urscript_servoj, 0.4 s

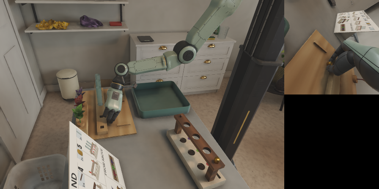R joints -15 27 55 39 -63 -101, 653 275 29, 34 5 -94, -13 99 0, 5, tips 19 38 148, 21 70 150, 8 52 84, -13 49 74. Torso joints 767. Base. Camera 459 975 671, 4 -83 -56, -100 -7 3
servoj([-0.2677, 0.4663, 0.9661, 0.6802, -1.1029, -1.7688])
rq_move(245)
set_thumb([0.019, 0.038, 0.148])
set_index([0.021, 0.070, 0.150])
set_middle([0.008, 0.052, 0.084])
set_ring([-0.013, 0.049, 0.074])
set_torso([0.767])
set_base([0.000, 0.000, 0.0000])

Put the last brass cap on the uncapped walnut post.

servoj([-0.2678, 0.4573, 1.0113, 0.6691, -1.1308, -1.7437])
rq_move(255)
set_thumb([0.020, 0.042, 0.147])
set_index([0.021, 0.067, 0.149])
set_middle([0.008, 0.053, 0.079])
set_ring([-0.013, 0.050, 0.071])
set_base([0.000, 0.000, -0.0001])
